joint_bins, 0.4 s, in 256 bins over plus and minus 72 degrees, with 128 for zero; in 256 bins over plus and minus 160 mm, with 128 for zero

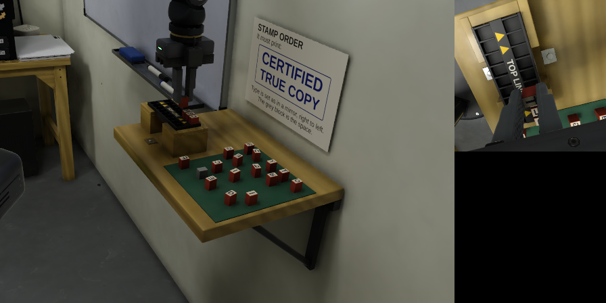R joints 41 43 80 0 56 -78, 431 -322 933, 0 0 -100, 60 -80 0, 16. Torso joints 528. Base. Camera -500 -464 1304, 88 3 -47, 9 -99 9

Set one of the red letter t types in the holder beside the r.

128 128 128 128 128 128 1 128 128 128 128
